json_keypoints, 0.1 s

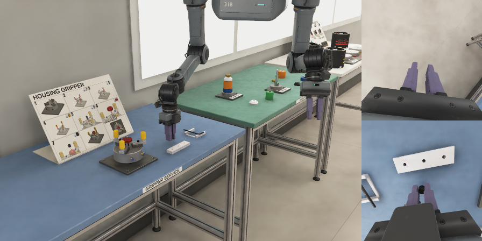R 328 -260 34, 0 0 -100, 94 -34 0, 15. L 427 331 238, 42 9 -90, 22 -98 0, 22. Base. Camera 1803 334 727, -88 -32 -36, -34 94 -1
{"right": {"points": [327.4, -260.6, 154.1, 311.2, -254.0, 34.1, 343.9, -266.0, 34.1]}, "left": {"points": [376.5, 319.5, 345.9, 431.3, 310.6, 237.5, 422.3, 351.1, 237.6]}, "base": [0.0, 0.0, 0.000]}

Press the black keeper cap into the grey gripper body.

{"right": {"points": [356.2, -273.7, 183.1, 346.6, -269.6, 63.2, 365.6, -276.6, 63.1]}, "left": {"points": [377.0, 319.4, 346.1, 431.6, 310.5, 237.6, 422.6, 351.0, 237.7]}}
